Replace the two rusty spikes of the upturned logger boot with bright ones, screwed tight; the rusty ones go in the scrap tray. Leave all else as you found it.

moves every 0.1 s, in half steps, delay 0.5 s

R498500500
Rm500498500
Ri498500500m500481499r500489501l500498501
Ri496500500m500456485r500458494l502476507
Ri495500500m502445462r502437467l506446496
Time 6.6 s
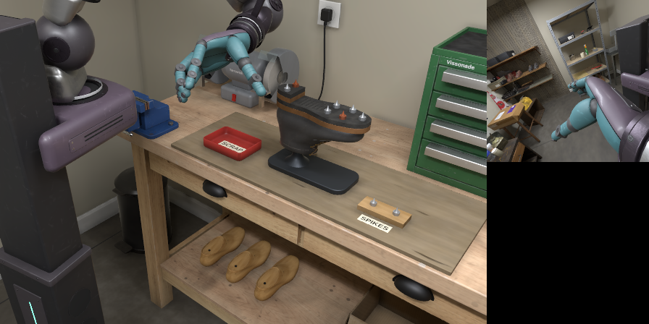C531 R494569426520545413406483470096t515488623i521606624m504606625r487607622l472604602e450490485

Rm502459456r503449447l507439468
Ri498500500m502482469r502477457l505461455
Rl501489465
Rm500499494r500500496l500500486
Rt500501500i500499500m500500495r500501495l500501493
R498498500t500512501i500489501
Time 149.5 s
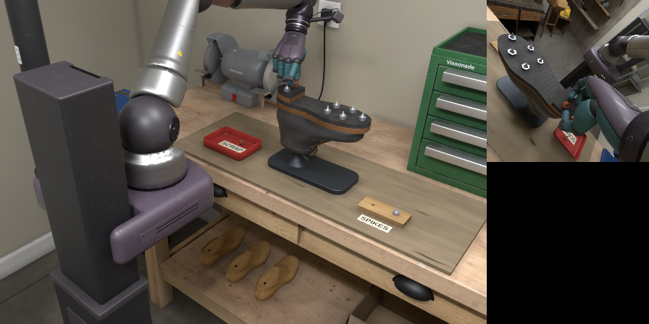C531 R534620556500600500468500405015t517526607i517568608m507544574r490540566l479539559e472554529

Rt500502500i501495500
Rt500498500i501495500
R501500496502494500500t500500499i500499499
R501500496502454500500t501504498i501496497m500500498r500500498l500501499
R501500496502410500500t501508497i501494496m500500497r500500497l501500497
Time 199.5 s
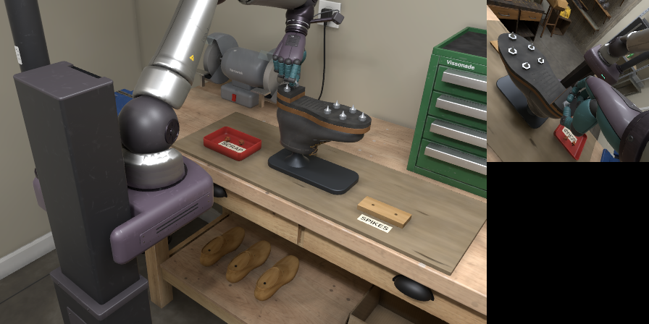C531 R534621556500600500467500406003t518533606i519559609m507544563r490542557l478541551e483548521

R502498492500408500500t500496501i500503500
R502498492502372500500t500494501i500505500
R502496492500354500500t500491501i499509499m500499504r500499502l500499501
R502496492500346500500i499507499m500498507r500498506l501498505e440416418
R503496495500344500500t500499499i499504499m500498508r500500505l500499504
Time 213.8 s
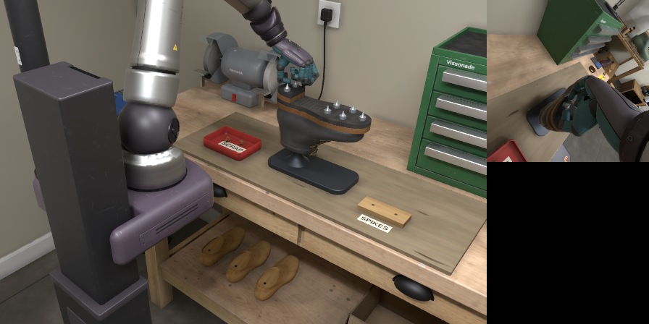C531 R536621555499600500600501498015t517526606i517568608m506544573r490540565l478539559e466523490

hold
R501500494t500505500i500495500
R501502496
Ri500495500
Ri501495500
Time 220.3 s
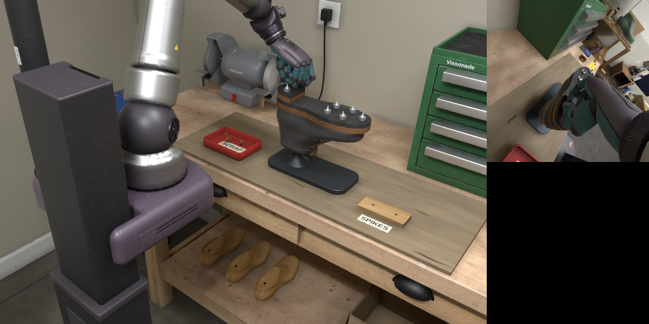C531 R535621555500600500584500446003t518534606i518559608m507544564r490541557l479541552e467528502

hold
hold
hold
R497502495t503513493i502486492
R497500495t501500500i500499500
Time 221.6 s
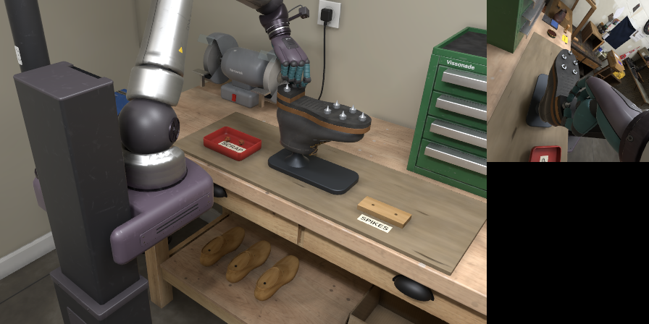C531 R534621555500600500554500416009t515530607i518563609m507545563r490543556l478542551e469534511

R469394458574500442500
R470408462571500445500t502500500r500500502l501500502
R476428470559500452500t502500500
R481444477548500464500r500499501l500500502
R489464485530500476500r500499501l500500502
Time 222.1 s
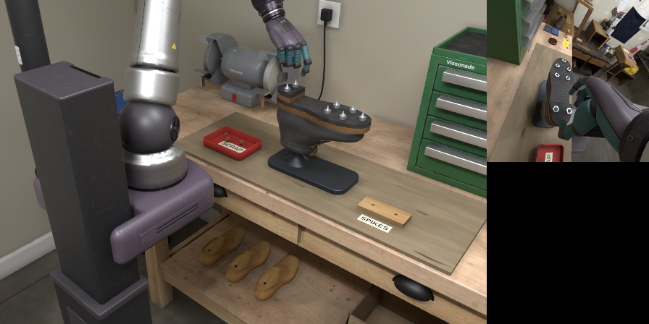C531 R532603553518596521554508416041t513509617i515585618m507543573r490541562l478539556e459521489

hold
hold
hold
hold
hold
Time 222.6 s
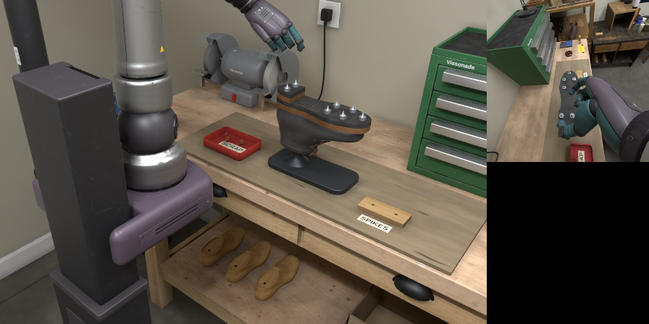C531 R528586548546569556560523423041t515508617i515586618m507543574r490541565l478539559e455516462

hold
hold
hold
hold
hold
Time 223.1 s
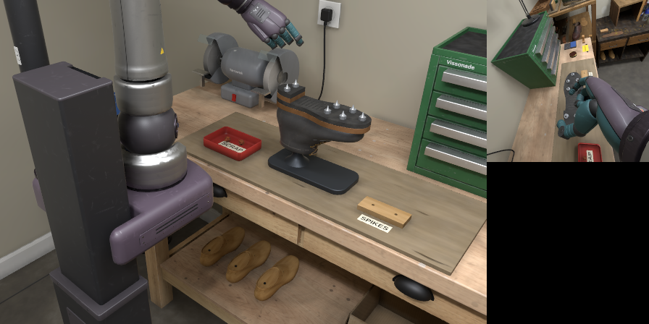C531 R528584547549564559560524424041t515508617i515586618m507543574r490540566l478539560e455516460

hold
hold
hold
hold
hold
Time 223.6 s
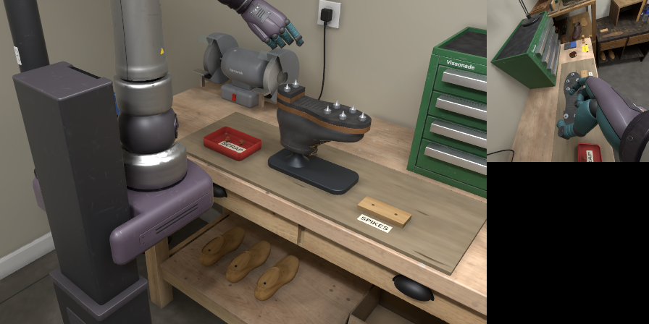C531 R528584547549564559560524424041t515508617i515586618m507543574r490540566l478539560e455516460

done
